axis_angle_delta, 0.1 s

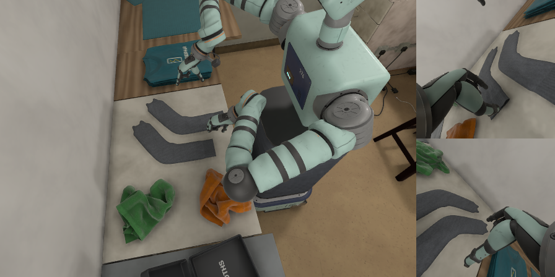R 449 -139 1036, 0 0 -100, 100 0 0, 60, tips 13 -11 103, 13 88 104, 5 37 63. L 375 23 917, 14 -1 -99, -99 8 -14, 27, tips 13 -12 105, 13 -66 106, 6 -36 62. Base. Camera 438 491 1648, -3 -51 -86, -99 15 -5

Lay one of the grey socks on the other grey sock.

right position: -0.2 0.2 0.1; rotation: -0.78 -0.57 0.26 0.1; gripper: 6.0; thumb: 0.0 0.0 0.0; index: 0.0 0.1 0.0; middle: 0.0 0.0 0.0
left position: -0.1 0.2 0.0; rotation: -0.95 -0.27 0.16 0.2; gripper: 2.6; thumb: 0.0 0.0 0.0; middle: 0.0 0.0 0.0
base: 1.8 -1.6 1.0
